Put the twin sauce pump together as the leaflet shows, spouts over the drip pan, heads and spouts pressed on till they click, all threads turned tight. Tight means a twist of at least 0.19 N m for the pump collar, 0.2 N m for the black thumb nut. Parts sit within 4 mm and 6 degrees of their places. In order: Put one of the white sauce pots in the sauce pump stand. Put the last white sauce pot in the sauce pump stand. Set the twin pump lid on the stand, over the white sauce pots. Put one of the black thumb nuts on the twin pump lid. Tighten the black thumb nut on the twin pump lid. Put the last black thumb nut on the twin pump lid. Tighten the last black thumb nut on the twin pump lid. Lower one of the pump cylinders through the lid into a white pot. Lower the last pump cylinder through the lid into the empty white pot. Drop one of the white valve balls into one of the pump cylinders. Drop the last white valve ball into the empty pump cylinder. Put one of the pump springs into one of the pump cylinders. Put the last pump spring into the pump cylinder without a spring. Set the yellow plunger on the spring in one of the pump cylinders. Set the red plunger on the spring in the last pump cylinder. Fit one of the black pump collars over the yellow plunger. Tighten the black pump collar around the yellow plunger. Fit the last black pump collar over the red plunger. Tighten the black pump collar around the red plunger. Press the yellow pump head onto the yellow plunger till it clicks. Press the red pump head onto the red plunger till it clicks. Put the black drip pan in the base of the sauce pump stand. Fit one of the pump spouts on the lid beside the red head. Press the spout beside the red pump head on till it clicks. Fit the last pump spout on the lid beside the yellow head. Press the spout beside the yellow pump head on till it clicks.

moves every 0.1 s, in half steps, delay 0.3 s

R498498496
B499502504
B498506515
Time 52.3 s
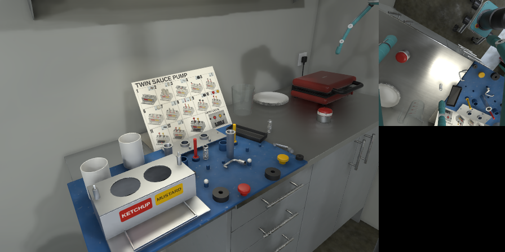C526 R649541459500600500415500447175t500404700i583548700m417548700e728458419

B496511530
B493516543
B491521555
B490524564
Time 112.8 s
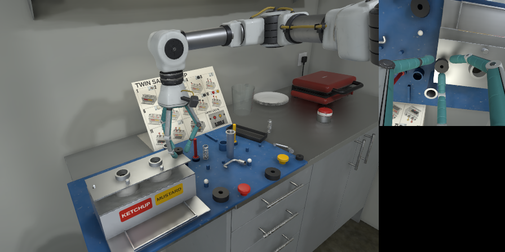C526 R485593402500600500403500478033t500477700i520512700m481511699e564516444

Rt500506500i495497500m504498501
hold
Rt500506500i495497500m504498500
Rt500501500i495497500m506497500
Rt500503499i498498499m503498499
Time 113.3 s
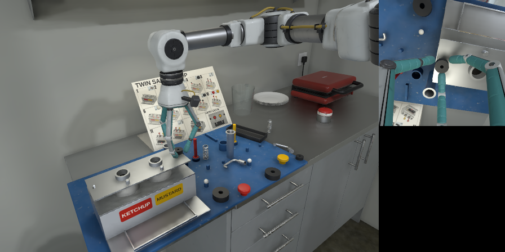C526 R485593402500600500403500476027t500481700i517510700m483510700e564517444

Rt500510497i489493496m511493496
Rt500517494i480489491m520489491
Rt500521492i475486489m525486489
R503496496500522500500
R502496495500564500500t500519493
R502496495500602500500i475485489
R500496496500618500500
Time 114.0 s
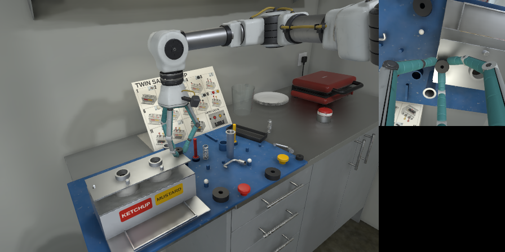C526 R486593402500600500403500476019t500484699i514509699m486508699e564517444

R500496496500622500500
R501496497500624500500
R501496497500624500500e504492503
R501496497501624502500
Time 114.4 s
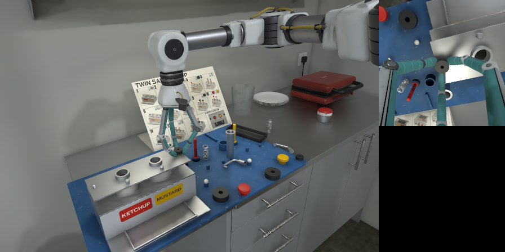C526 R486593402500600500404500528019t500484699i514509699m486508699e564517444

R501496497501624502500
R501496497500624500500
R501496497500624500500i476485489m525488489
R501496497500624500500
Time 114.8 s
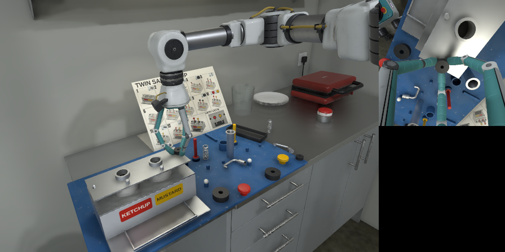C526 R486593402500600500452500588019t500484699i514509699m486508699e564516444

R501496497500624500500
R502496499500624500500
R502496499500624500500
R502496499500624500500
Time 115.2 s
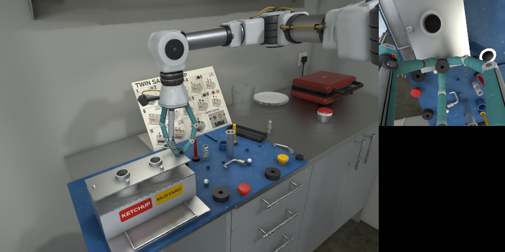C526 R486593402500600500528500596019t500484699i514509699m486508699e564516444

R502496499500624500500
R504496498500624500500
R504496498502624499500
R504496498502624499500e501494502
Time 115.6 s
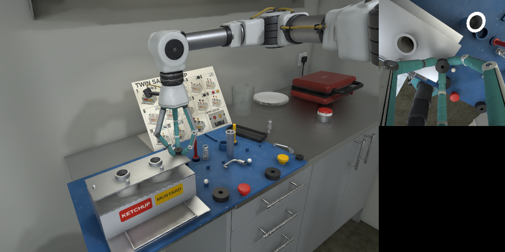C526 R485593402500600500588500548019t500484699i515509700m486509699e564517444

R504496498500624500500
R504496498500624500500
R504496498500624500500
R503496496500624500500
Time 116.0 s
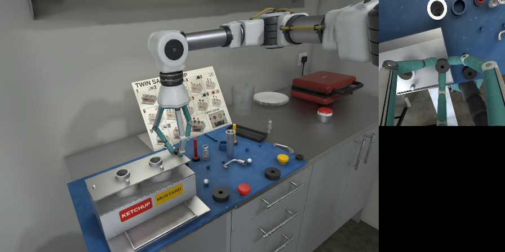C526 R485593402500600500596500472019t500484699i515508700m486508699e563517444

R504496496500624500500
R504496496500624500500
R504496496500624500500t500518494i474486489m523486490
R504496496500624500500
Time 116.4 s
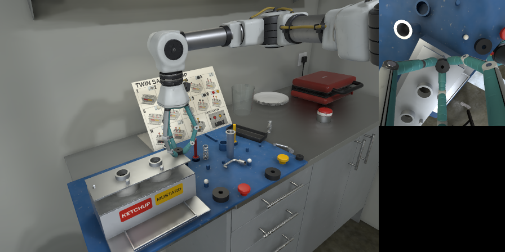C526 R485593402500600500548500412019t500484699i515508700m487509699e564517444

R503496496500624500500
R503496496500624500500
R502496495500600500500i474485488m525488489e504494503
R502496495500558500500
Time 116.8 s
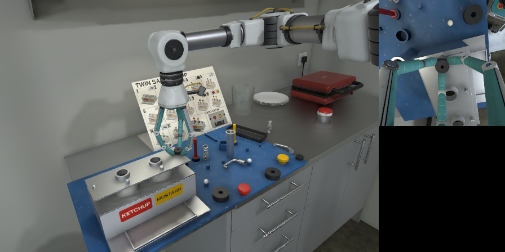C526 R485593402500600500471500404019t500484699i514509699m486508699e564517444

R502494495500524500500
hold
hold
hold
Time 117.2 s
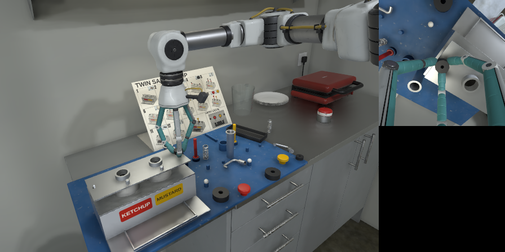C526 R486593402500600500420500439019t500484699i514508699m486508699e564517444

R502494495500490500500t500509497i487493495m513494495
R502494495500476500500t500499500i500500501m501500500
R502494495501440502500i501500500m499500500
R503494496501402502500t500499500i502500500m500501500
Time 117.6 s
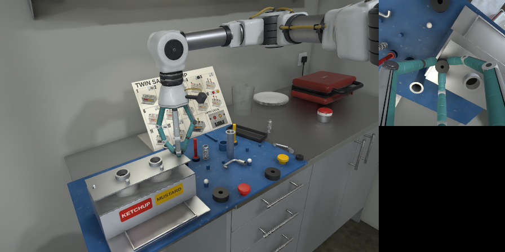C526 R486593402500600500419500442019t500484699i514509699m486508699e563517444

R503494496500378500500t500499499i502501499m500502499
R503496496500372500500t500498500i502501500m499502500
R501498497500370500500t500496500i503502500m497503500
R501498497500370500500t500496500m497502500
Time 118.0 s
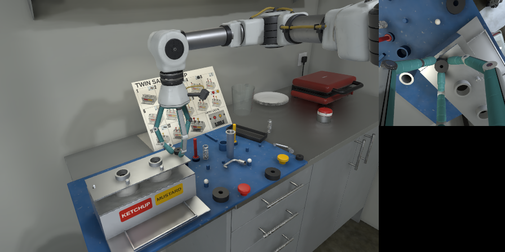C526 R486593402500600500450500413024t500481699i516510700m484509700e564517444

R502498499500370500500t500498500i502501500
R504498498500370500500
R504496498500370500500
R503496496500368500500e504494503
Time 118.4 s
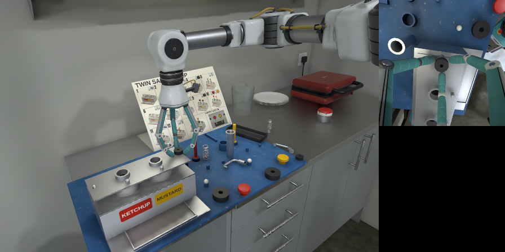C526 R485593402500600500530500405032t500477699i519511700m481511699e563517444

R501496497500368500500
R501496497501370502500
R504498498500370500500
R504498498500370500500
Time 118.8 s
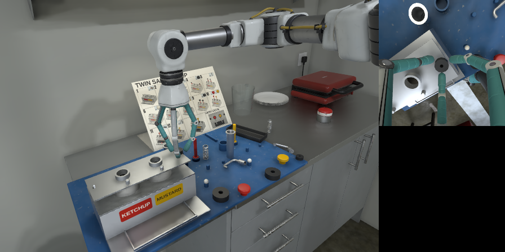C526 R486593402501600500591499458033t500477699i520512700m480511699e563517444

R504498498500370500500
R501498497500370500500
R501496497500370500500
R501496497498370501500
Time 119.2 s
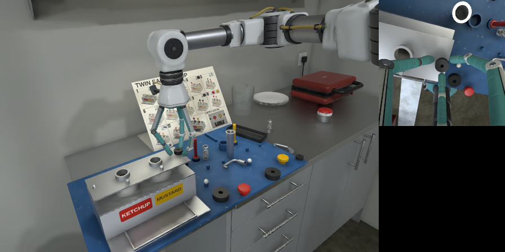C526 R486593402501600500592499538033t500477699i520512700m480511699e563517444

R504498498498370501500e505494502
R504498498500368500500
R503498496501368502500
R503498496500370500500
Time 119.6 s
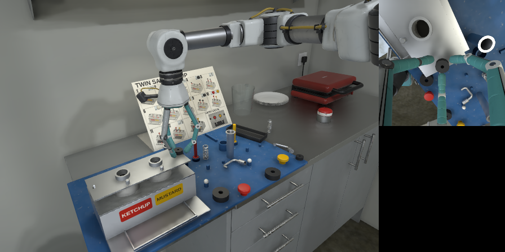C526 R485593402500600500534500594033t500477699i520512700m480511699e563517444

R503498496500370500500
R504496498500370500500
R501496497500370500500
R501496497500370500500
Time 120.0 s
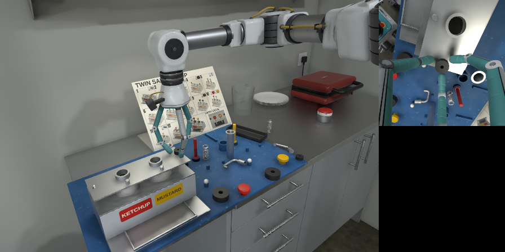C526 R486593402500600500454500589033t500477699i520512700m480511699e564517444

R501498497500370500500
R504498498500376500500
R504498498500414500500e504492503
hold
